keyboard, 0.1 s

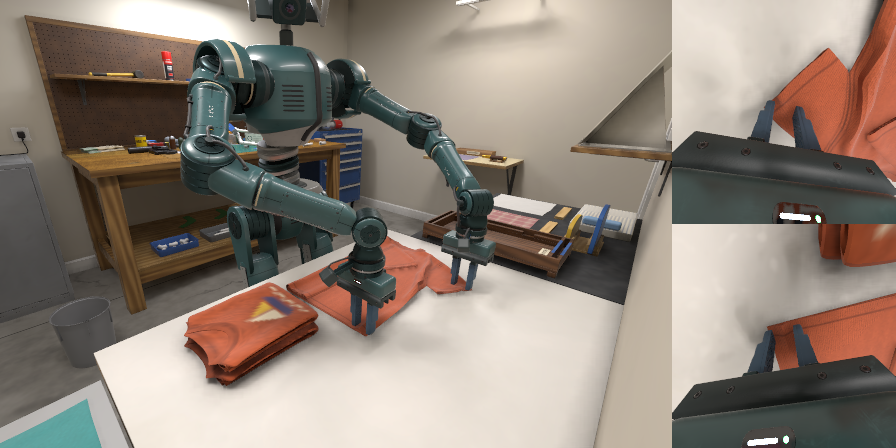R 62 416 539, 0 100 0, -71 0 71, 27. L 324 416 706, 0 100 0, -72 0 70, 27. Base. Camera 430, 1 35 94, 100 -1 0

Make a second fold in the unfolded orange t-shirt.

R> a1 w1 x5 L> x5
